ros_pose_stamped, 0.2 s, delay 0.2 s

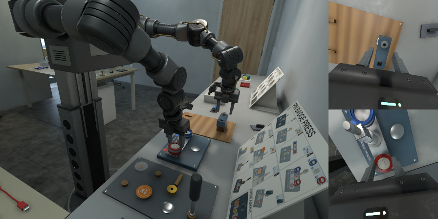R 510 -68 62, 4 24 -97, 99 -16 0, 46. L 640 265 109, 0 27 -96, 100 0 0, 54. Base. Camera 724 -625 451, -40 83 -38, 89 45 3
right_pose: {position: {x: 0.5103, y: -0.0682, z: 0.0624}, orientation: {x: -0.756, y: -0.643, z: -0.094, w: 0.080}}
right_gripper: {position: 0.0457}
left_pose: {position: {x: 0.6405, y: 0.2654, z: 0.1087}, orientation: {x: -0.701, y: -0.701, z: -0.094, w: 0.095}}
left_gripper: {position: 0.0535}
base: {forward: 0.0000, left: 0.0000, turn_left: 0.000}

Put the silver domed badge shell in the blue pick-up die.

right_pose: {position: {x: 0.5220, y: -0.1010, z: 0.0808}, orientation: {x: -0.770, y: -0.624, z: -0.101, w: 0.080}}
right_gripper: {position: 0.0487}
left_pose: {position: {x: 0.6405, y: 0.2655, z: 0.1086}, orientation: {x: -0.701, y: -0.701, z: -0.094, w: 0.095}}
